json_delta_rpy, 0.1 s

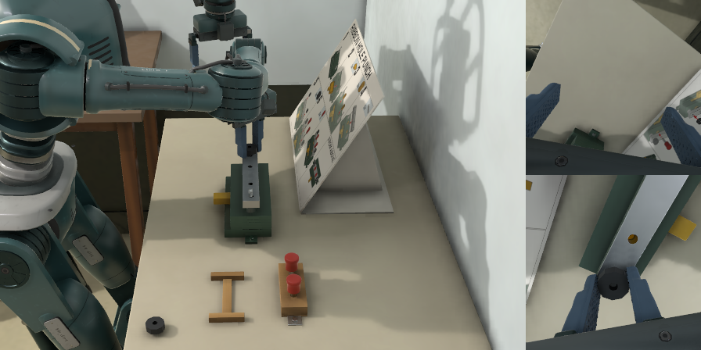R 381 116 901, 0 0 -100, -78 -62 0, 30. L 323 338 992, -1 0 -100, 94 34 -1, 110. Base. Camera 356 -1261 1673, 3 85 -52, 100 -4 0

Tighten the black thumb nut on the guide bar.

{"right": {"rotation": {"roll": 0.0, "pitch": 0.0, "yaw": -11.9}, "grip": 0.22}}
